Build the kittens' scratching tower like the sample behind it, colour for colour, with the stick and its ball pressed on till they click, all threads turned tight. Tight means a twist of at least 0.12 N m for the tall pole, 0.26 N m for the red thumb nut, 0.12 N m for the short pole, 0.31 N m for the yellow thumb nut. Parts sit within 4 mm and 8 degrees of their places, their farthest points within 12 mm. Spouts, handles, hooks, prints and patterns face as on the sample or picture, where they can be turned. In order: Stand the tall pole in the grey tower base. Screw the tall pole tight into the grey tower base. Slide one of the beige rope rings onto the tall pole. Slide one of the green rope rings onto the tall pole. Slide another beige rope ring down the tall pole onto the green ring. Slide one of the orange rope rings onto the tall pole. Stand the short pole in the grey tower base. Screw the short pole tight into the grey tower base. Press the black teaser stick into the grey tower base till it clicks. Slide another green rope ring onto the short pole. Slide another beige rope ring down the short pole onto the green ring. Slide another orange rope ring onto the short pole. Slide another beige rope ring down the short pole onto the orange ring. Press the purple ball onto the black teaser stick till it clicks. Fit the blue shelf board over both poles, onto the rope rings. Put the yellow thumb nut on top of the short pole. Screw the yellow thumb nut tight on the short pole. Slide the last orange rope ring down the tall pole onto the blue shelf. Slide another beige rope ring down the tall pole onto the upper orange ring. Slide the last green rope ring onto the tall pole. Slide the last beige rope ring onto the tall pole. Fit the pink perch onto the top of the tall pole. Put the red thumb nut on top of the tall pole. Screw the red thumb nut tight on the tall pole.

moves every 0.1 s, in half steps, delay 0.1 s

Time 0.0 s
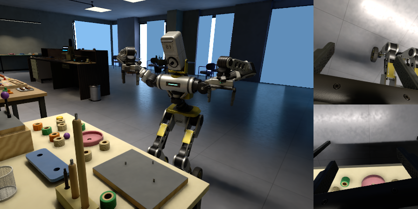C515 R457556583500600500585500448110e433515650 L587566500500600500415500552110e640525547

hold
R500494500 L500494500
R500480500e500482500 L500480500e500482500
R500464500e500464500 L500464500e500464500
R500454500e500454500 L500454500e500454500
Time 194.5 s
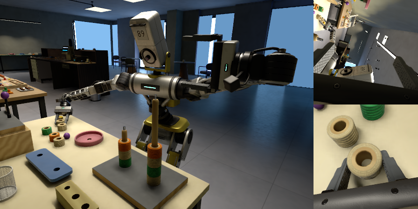C515 R336625563506565424400500492054e401566596 L516504383414498552494401487110e574520424

R502472497
R512456489500496500500
R525444476498494499500
R545448455498488499500e535488534
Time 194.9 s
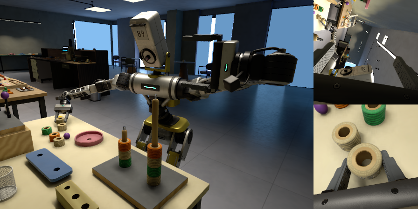C515 R337620562506565424400500491054e403564599 L516504383414498552494401487110e574520424

R562458440500484500500e541498533
R571464429500482500500
R577466423498480499500
R578470421498480499500
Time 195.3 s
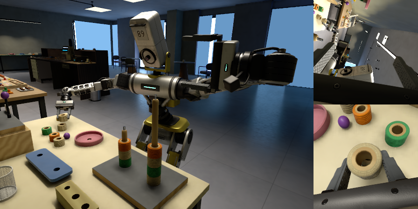C515 R349610550514565425402500481054e411562606 L516504383414498552494401487110e574520424

R578470421500480500500
R578468421500478500500e507498504
R577470423498478499500
R577470423498480499500
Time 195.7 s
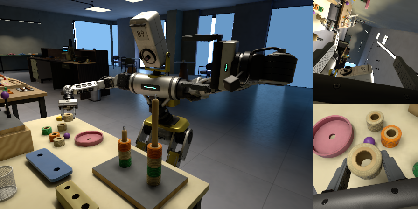C515 R368603531527565429406500465054e414560608 L516504383415498552494401487110e574520424

R577468423498480499500
R577468423499480497500e479492489
R577470423499480497500e470496481
R577470423500480500500e462492474
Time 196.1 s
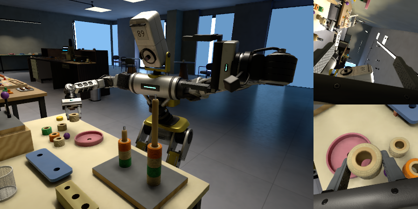C515 R383597517536565433412500453054e411558607 L516504383414498552494401487110e574520424

R576470425499480502500e456486468
R574468424500480500500e449482461
R576470425498480499500
R576470425498480499500
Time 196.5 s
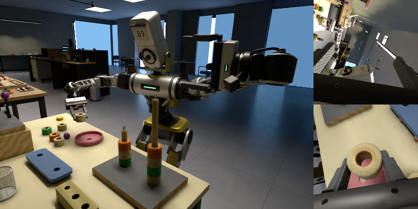C515 R399591500546565439420500440054e402555600 L516504383414498552494401487110e574520424

R576470425498482499500
R574468424500482500500
R576468425500480500500
R576470425498480499500
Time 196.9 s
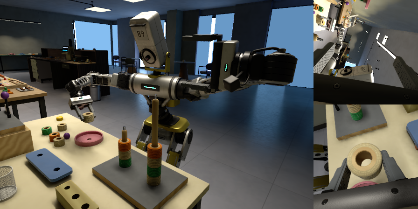C515 R416584484554565446429500429054e389548585 L516504383414498552494401487110e574520424

R574470424498480499500e459456389
R574468424498482499500e469452384
R574468424500482500500e479454383
R573470426500482500500e491462379
